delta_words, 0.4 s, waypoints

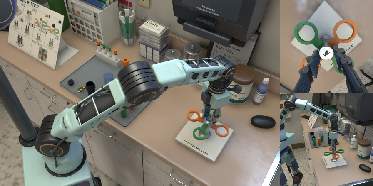R 253 943 685, -1 100 -1, 36 -1 -93, 34. Base. Camera 1077, -2 75 66, 100 3 0

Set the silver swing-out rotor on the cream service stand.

R left 2 away 2 tipaway 0 open 12 B500500500
